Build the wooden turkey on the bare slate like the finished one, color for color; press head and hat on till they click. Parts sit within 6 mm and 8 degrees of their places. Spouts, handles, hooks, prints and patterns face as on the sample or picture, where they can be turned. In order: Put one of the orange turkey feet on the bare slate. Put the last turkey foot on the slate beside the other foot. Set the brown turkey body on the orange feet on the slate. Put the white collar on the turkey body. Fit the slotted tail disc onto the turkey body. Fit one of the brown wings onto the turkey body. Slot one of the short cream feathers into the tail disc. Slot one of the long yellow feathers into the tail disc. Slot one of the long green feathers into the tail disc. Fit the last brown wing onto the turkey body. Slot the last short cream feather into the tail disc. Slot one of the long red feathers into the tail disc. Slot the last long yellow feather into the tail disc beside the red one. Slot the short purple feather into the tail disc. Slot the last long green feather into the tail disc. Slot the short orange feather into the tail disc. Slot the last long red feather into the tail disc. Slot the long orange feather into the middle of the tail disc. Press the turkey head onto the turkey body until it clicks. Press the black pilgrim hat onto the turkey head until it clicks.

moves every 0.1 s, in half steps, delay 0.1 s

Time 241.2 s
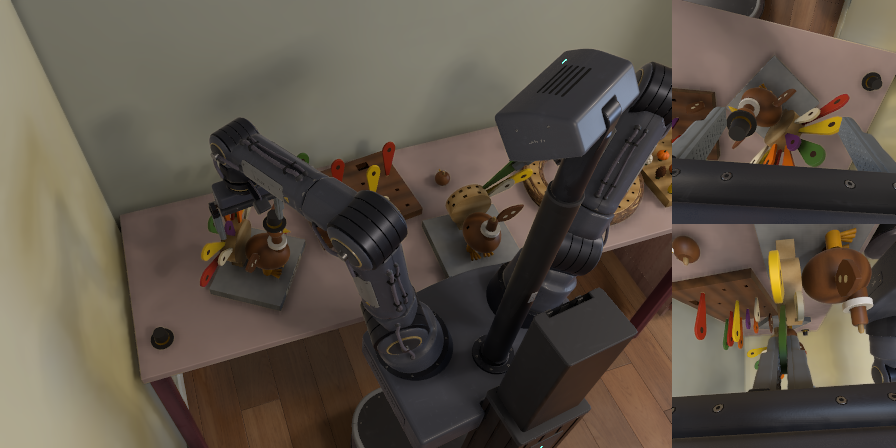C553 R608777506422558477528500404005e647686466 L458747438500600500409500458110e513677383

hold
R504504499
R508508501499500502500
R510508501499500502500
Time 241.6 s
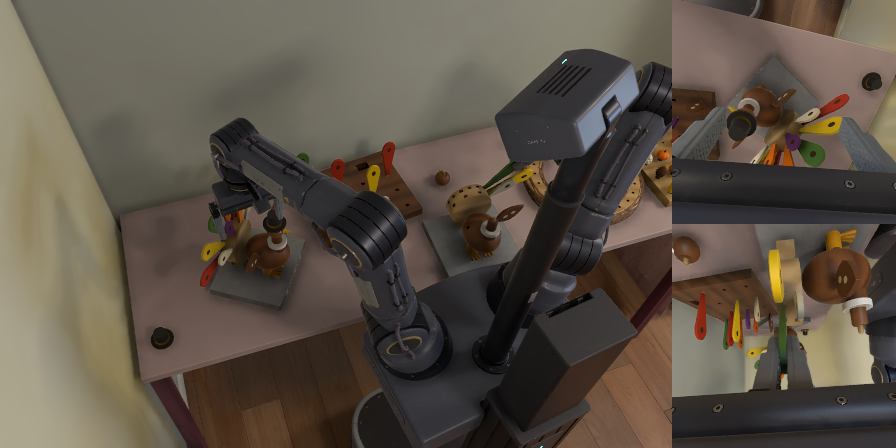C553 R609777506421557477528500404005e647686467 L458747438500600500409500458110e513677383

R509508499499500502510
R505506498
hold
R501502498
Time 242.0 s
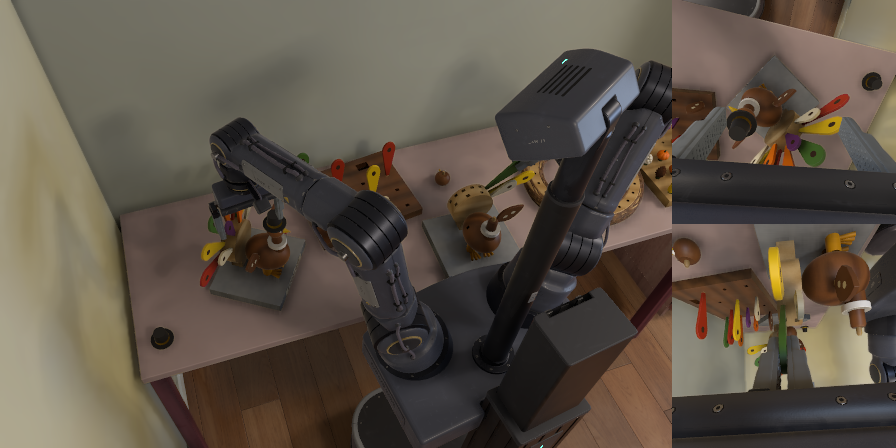C553 R610778507420556477528500404005e648687468 L458747438500600500409500458110e513677383

hold
hold
R503498499 L501500498500500500460
R509494499 L505500504500496500460
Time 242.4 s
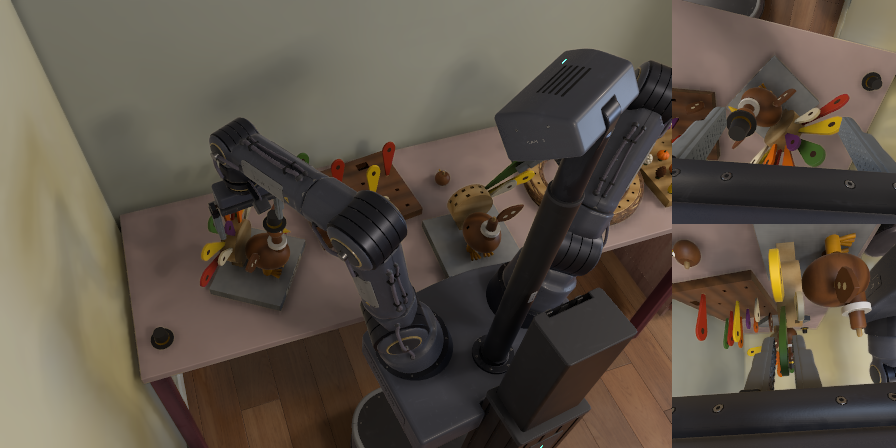C553 R610778507421556477528500404015e648687468 L458747438500600500409500458110e512677383

R518486502 L513498511499492502460
R533474509 L523498525501484503500
R544466513501500498500 L534498537501478504460
R536460519503500492500 L542500549501472504460
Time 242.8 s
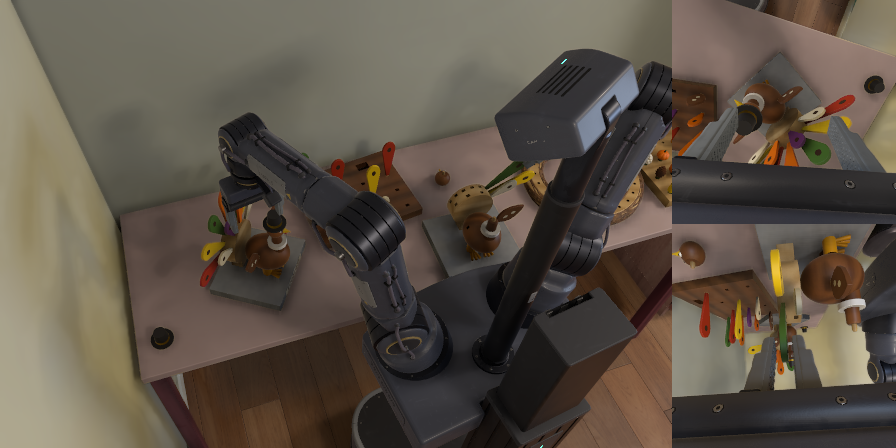C553 R617774509421557477528500404015e648687467 L463747444498600500415498448073e511678382

R515460522507498487500 L548500557500466506460
R486464527508496482500 L548500557500464506465
R466470530511496474500 L549498560501464504500
R450480533512496470500 L548498561501464504500
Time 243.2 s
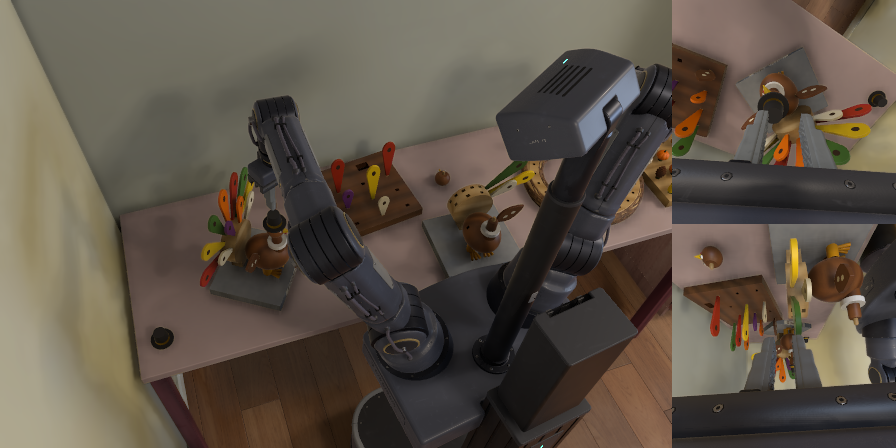C553 R616766515431569479530502405015e646684461 L474747457494600498431495428024e490685381

R444488538513496469500 L550500562500462506500
R443496542513496469500 L553504561502462507500
R445502542513496469500 L550510556502464507500
R444512538513494469500 L546516550502464507500e474522569
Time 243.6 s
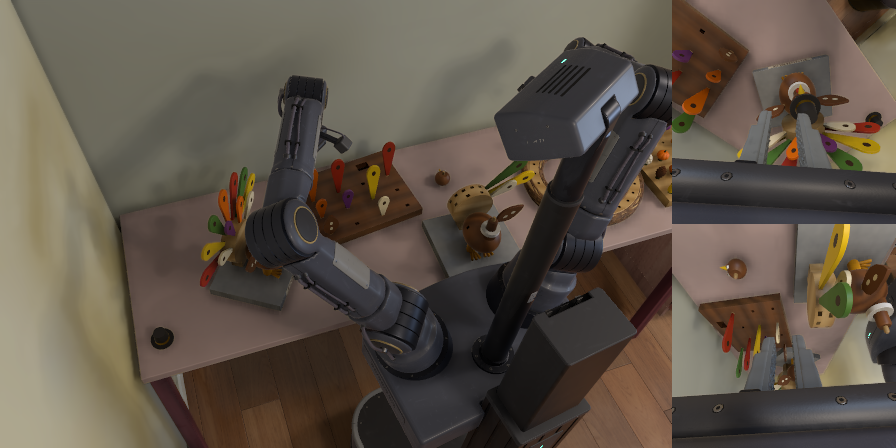C553 R603765524450585484534502406015e643683462 L485748470489599496454491412023e480691395

R446520538514494467500 L539526546502464505500
R454532535511496468500 L533536539504464506500
R460542528511496470500 L530544534504466508500
R468544525510494472500 L527556531504464508500
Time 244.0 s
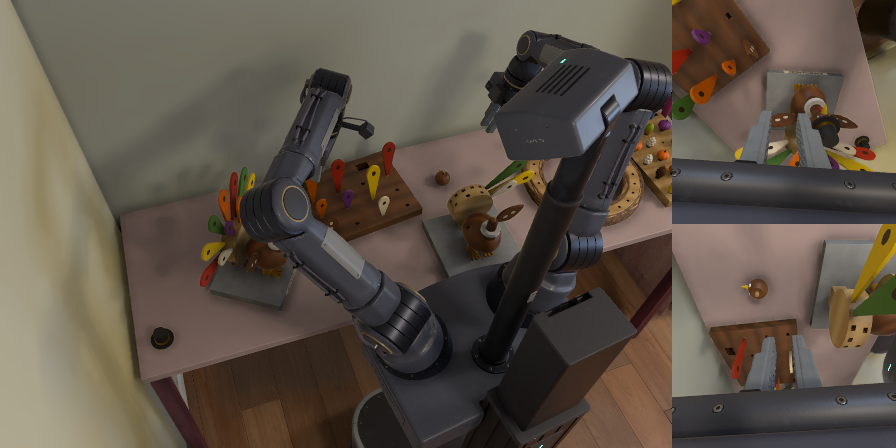C553 R593772532473596490539501408015e636685471 L493756480485599494480491403023e477695409

R476540521509496475500 L522566527504464508500
R485528512506498483500 L518570521506466508500e492522546
R492516506505498491500 L517572519506466508500e492524546
R496506501 L517574517506464506500e497524550
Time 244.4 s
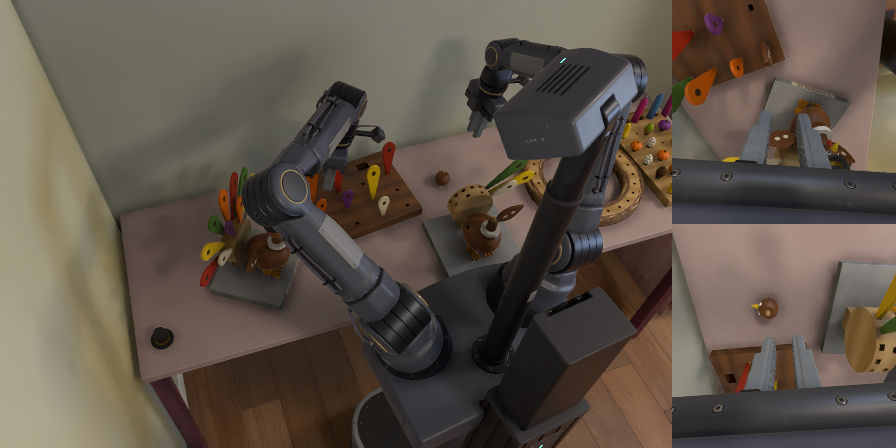C553 R588779536487599494541500409015e629687476 L497772485481598492507494400023e476700420

L519572519506466506500e501526551
L517576519506466508500e502530556
L515578518504466508500e504532556
L511570512504472506500e503530546
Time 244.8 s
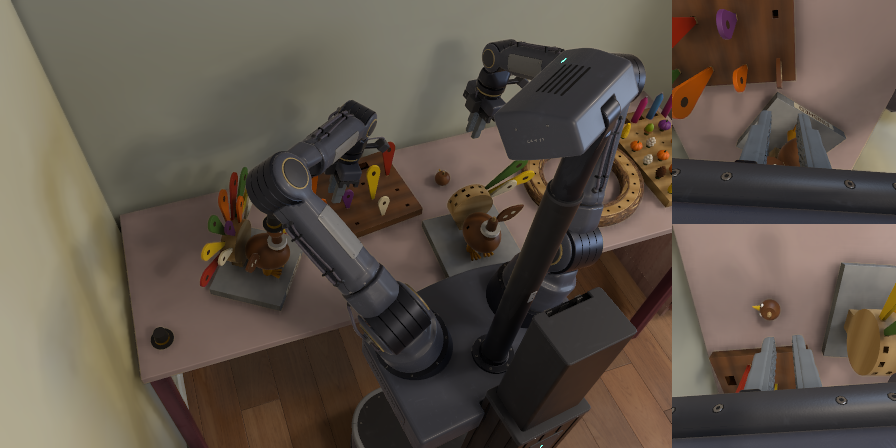C553 R588779536487599495541500409015e629687476 L500789490478597490533498406023e477706432

L506560508504482506500
L499546502501490503500
L497528497
L496512494
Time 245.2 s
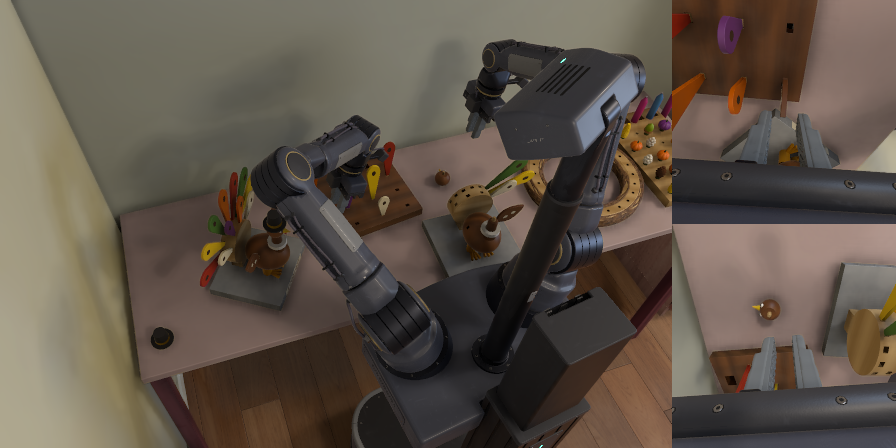C553 R588779536487599495541500409015e629687476 L501800491476597489542500409023e477710437

hold
hold
hold
hold
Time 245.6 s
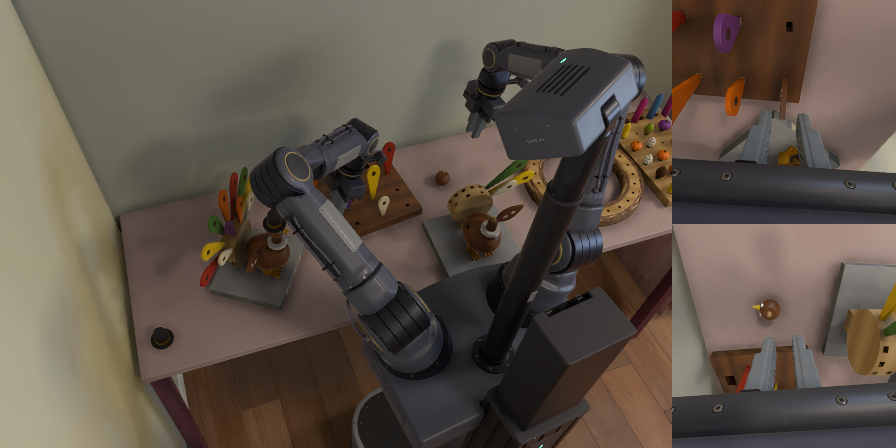C553 R588779536487599495541500409015e629687476 L500800491477597489542500409023e477710437

hold
L500498500
L498498499
hold
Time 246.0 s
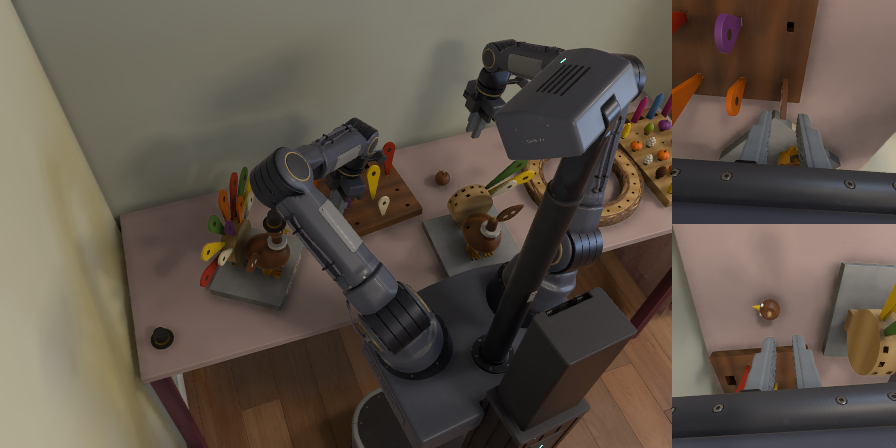C553 R588779536487599495541500409015e629687476 L500800491477597489542500409023e477710437

hold
hold
hold
hold
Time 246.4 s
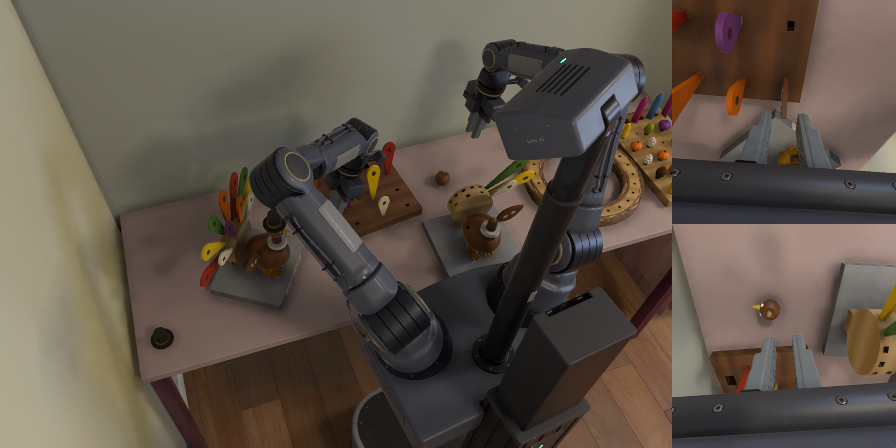C553 R588779536487599495541500409015e629687476 L500800491477597489542500409023e477710437

hold
hold
hold
hold
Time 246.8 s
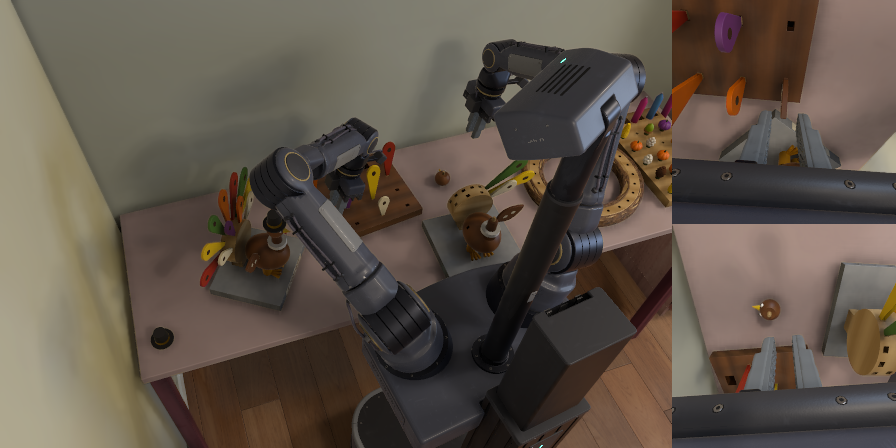C553 R588779536487599495541500409015e629687476 L500800491477597489542500409023e477710437

hold
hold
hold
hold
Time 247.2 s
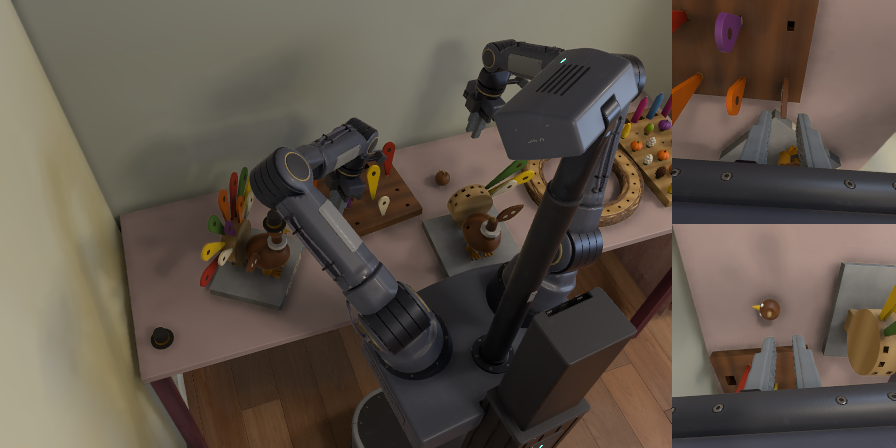C553 R588779536487599495541500409015e629687476 L500800491477597489542500409023e477710437

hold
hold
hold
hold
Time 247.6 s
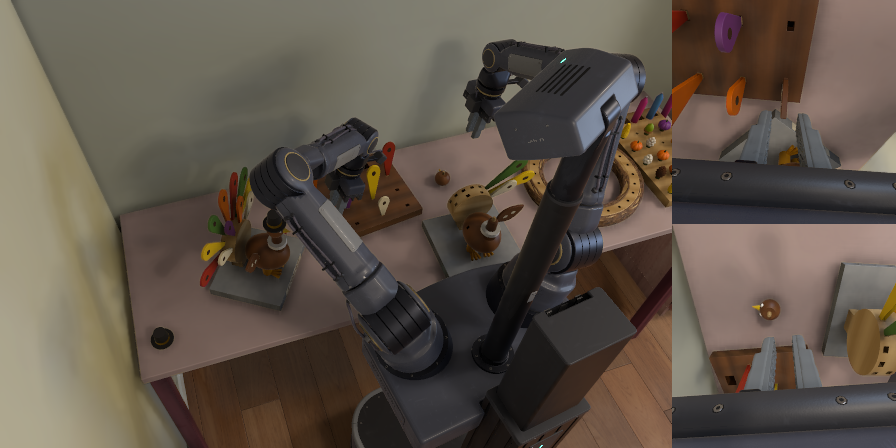C553 R588779536487599495541500409015e629687476 L500800491477597489542500409023e477710437

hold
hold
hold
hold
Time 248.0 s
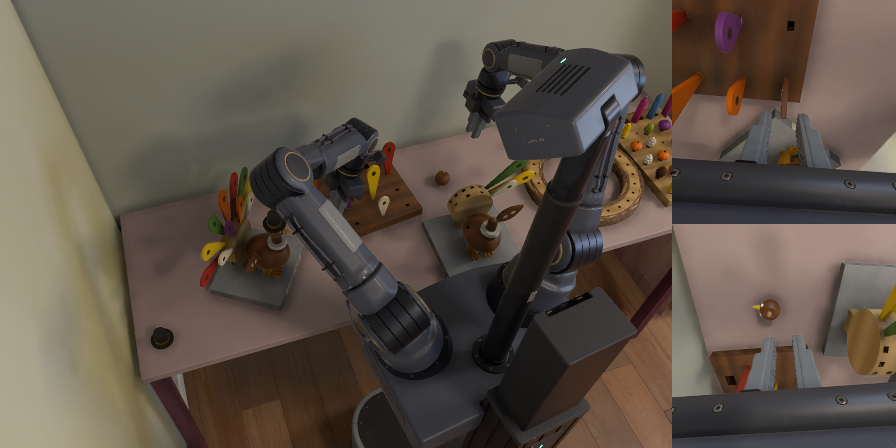C553 R588779536487599495541500409015e629687476 L500800491477597489542500409023e477710437

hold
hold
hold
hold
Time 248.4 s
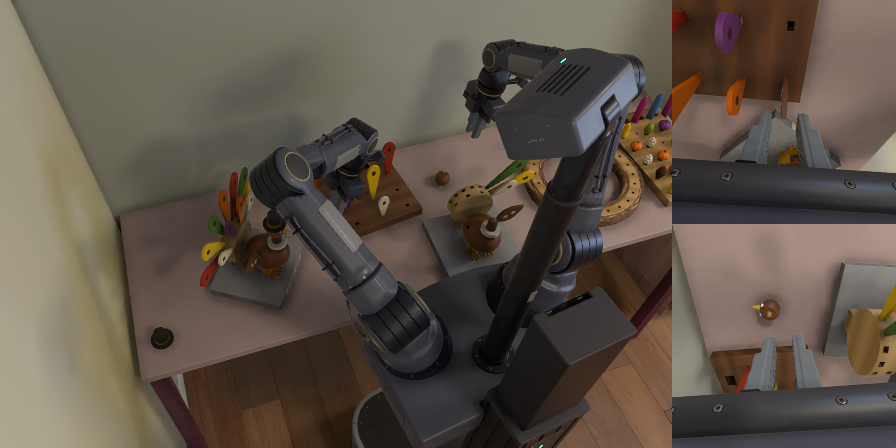C553 R588779536487599495541500409015e629687476 L500800491477597489542500409023e477710437

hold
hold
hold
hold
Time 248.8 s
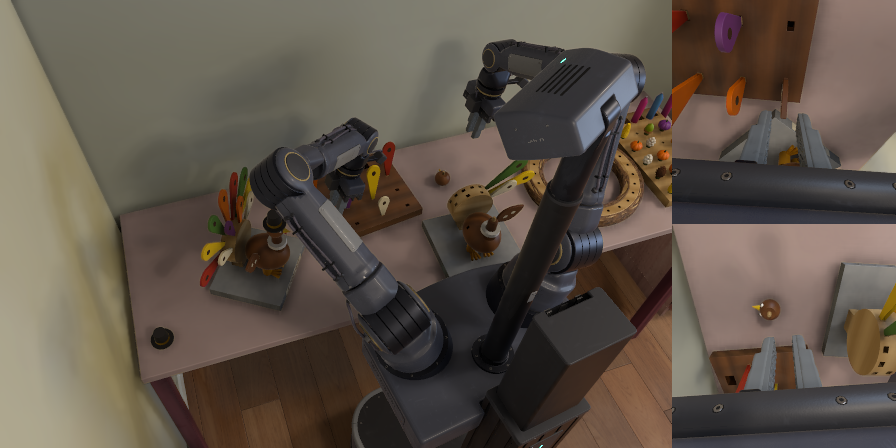C553 R588779536487599495541500409015e629687476 L500800491477597489542500409023e477710437

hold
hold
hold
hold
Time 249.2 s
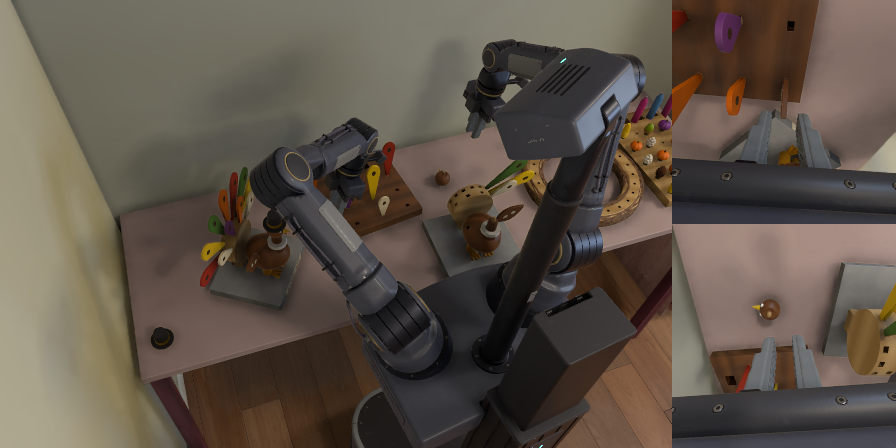C553 R588779536487599495541500409015e629687476 L500800491477597489542500409023e477710437

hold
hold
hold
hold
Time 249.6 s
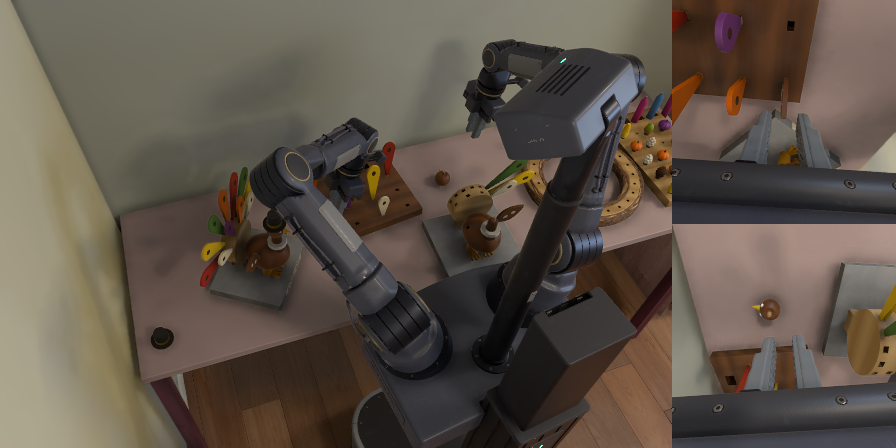C553 R588779536487599495541500409015e629687476 L500800491477597489542500409023e477710437

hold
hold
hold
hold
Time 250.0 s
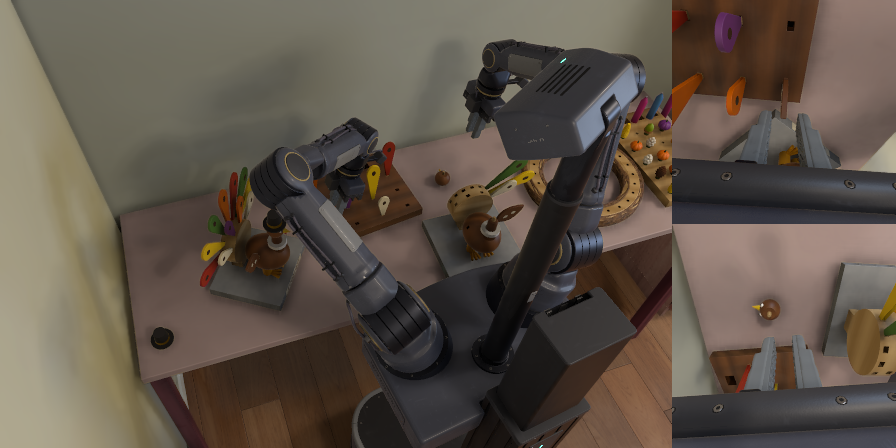C553 R588779536487599495541500409015e629687476 L500800491477597489542500409023e477710437

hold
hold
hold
L499506497
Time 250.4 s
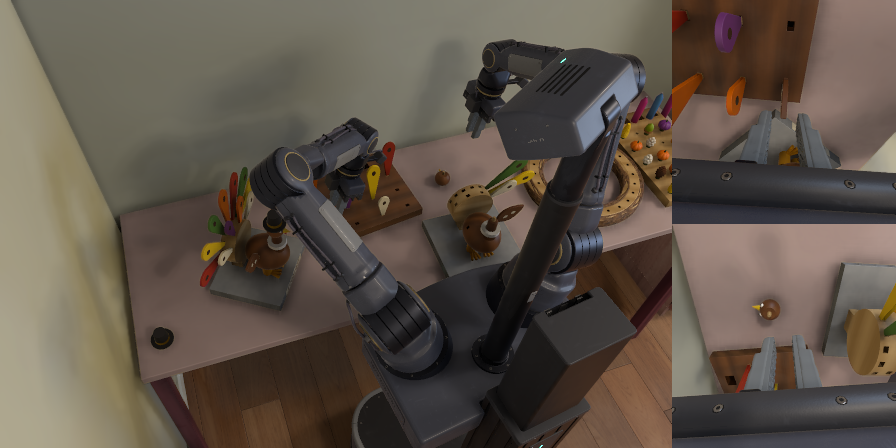C553 R588779536487599495541500409015e629687476 L500800491477597489542500409023e477710437

L497514497
L494526494
L492534493
L489538494e487522508
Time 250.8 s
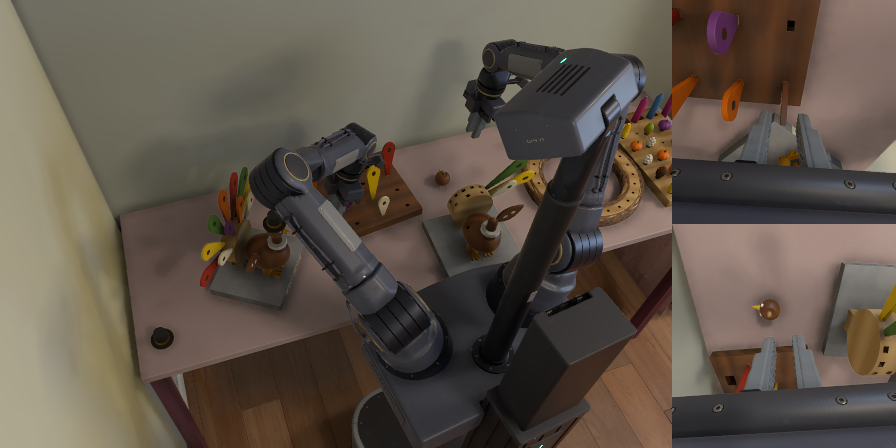C553 R588779536487599495541500409015e629687476 L499805490477597489542500409023e476712438

L491536495
L493528495
L498518495
L499508497
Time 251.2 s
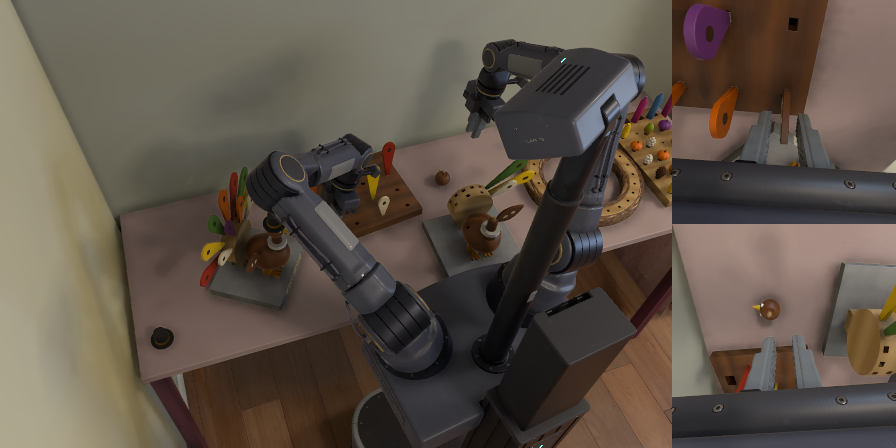C553 R588779536487599495541500409015e629687476 L497812489477597489542500409023e474716439

hold
hold
L501498498502500501476
hold
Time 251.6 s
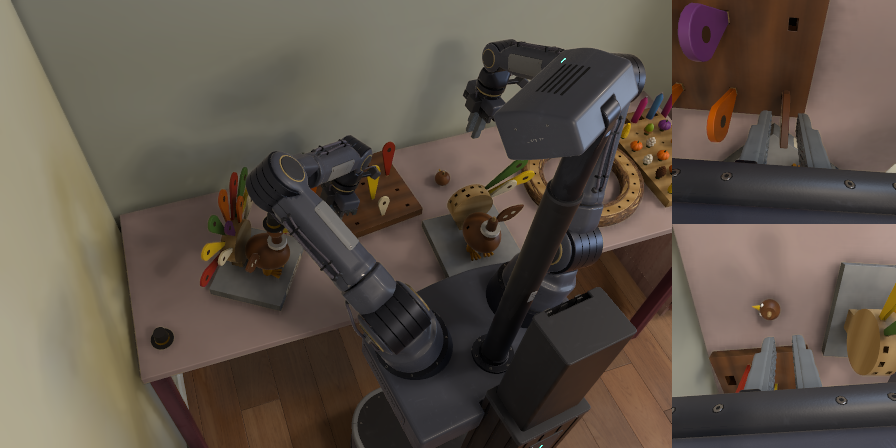C553 R588779536487599495541500409015e629687476 L497812490476597489542500409023e474716439

hold
hold
hold
hold
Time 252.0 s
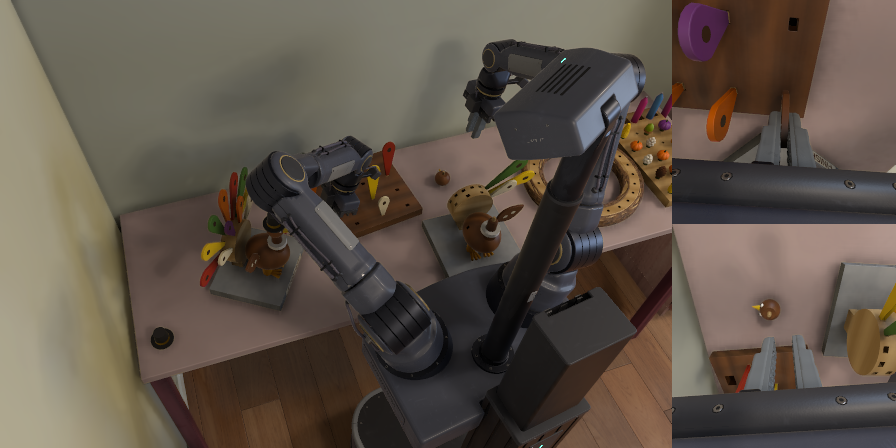C553 R588779536487599495541500409015e629687476 L497812490476597490542500409005e474715439

L501496498
L501486498
L501474498
L503458497501502498500
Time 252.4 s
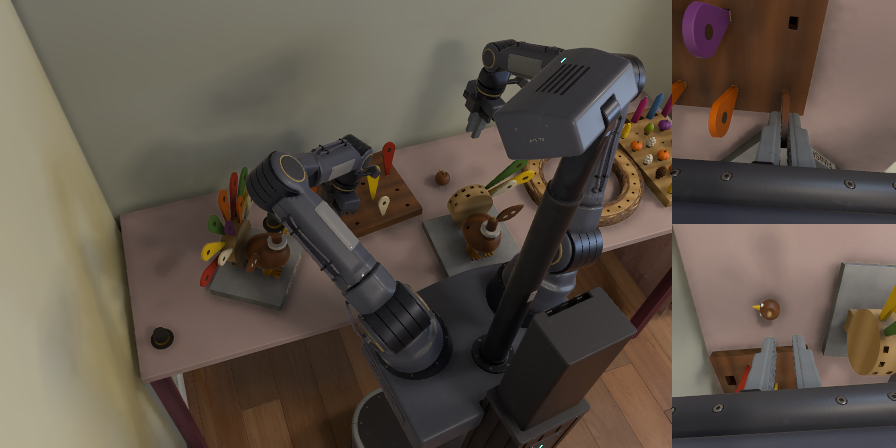C553 R588779536487599495541500409015e629687476 L497809490476597490542501409005e474714438

L510446495502502494500e500478477
L531448490505502487500e494480468
L553458482508502477500
L569470478511504470500
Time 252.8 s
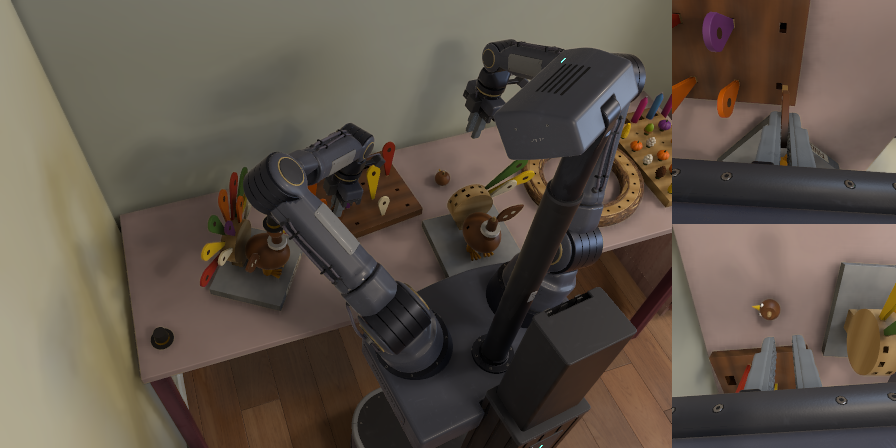C553 R588779536487599495541500409015e629687476 L504799488486599494540500408005e474709431

R501498498 L578478477512504466500
L578484477512504466500
L581484475513504464500e478504467
L578486477513504464500e474512472
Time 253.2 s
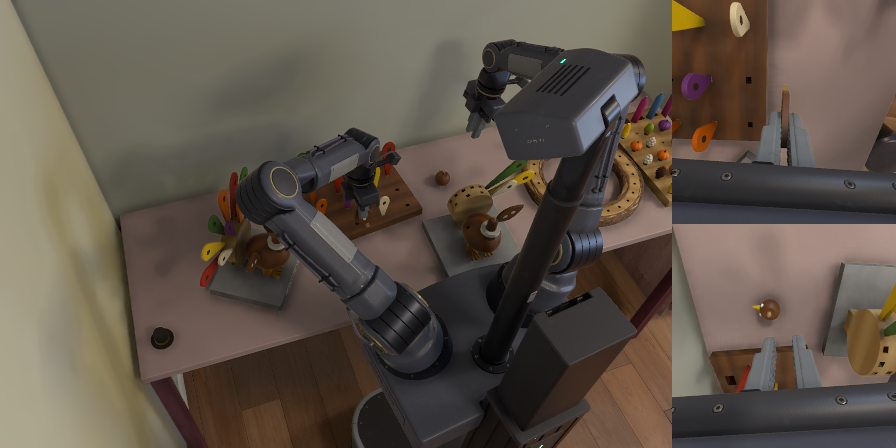C553 R588779536487599495541500409015e629687476 L521795483512599503537498407005e471707423

L578486477513506464500e477512475
L581486475514506465500e478514478
L581484475514504465500e477520481
L580484477513504464500e476524490
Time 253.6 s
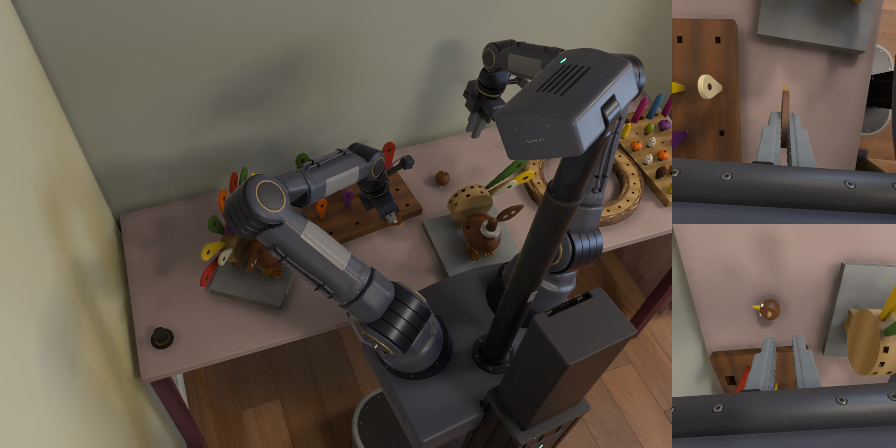C553 R588779536487599495541500409015e629687477 L539792477537592512533499406005e466709418

L580484477512506466500e478528497
L580486477514506467500e479532505
L582488478511504468500e483532517
L574498488509504475500
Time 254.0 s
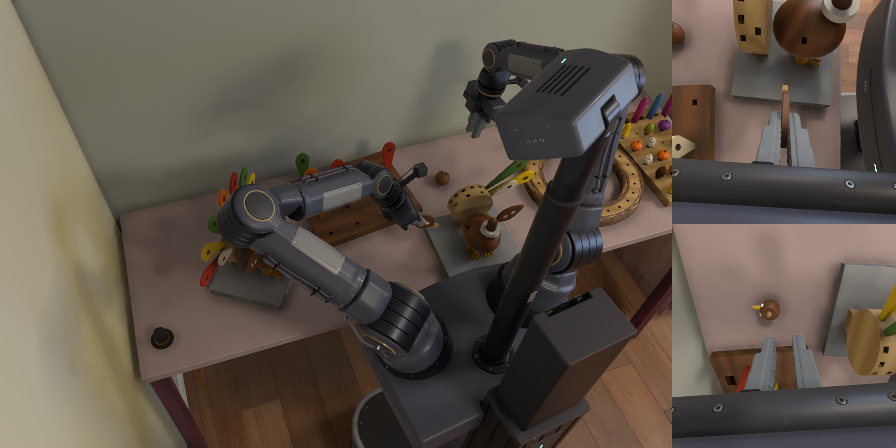C553 R588779536487599495541500409015e629687477 L556789473560578518529499404005e462715419

L562510498505502485500
L544514501503500492500
L527512503
L512506502
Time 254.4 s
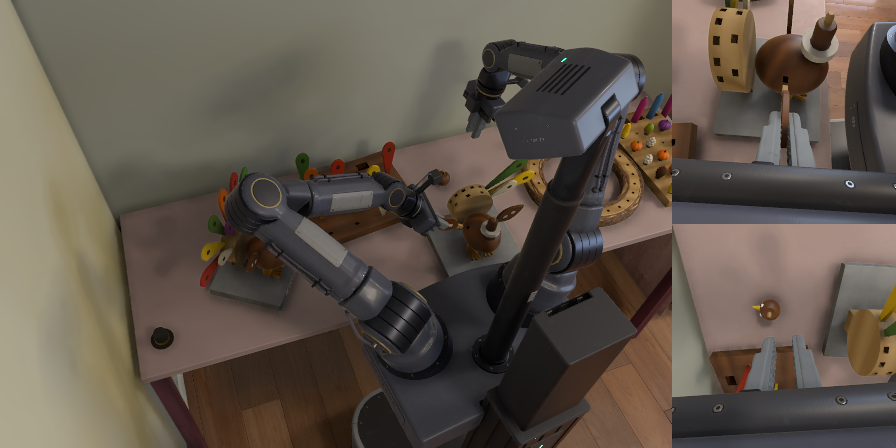C553 R588779536487599495541500409015e629687477 L566792473565573519528500404005e466715428

hold
hold
hold
hold
